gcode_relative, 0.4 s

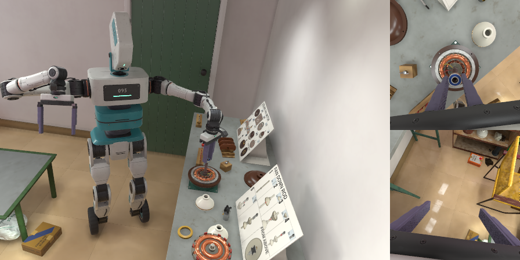R 425 -348 320, 39 -12 -91, -34 -94 -3, 128. L 588 356 156, 0 0 -100, 44 -90 0, 34. Base. Camera 1684 -311 1024, -78 40 -48, 40 91 11

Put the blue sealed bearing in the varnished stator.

T2 G91 G1 X-0.1 Y-0.5 Z-2.8 A0.0 B0.0 C0.0 S20.4
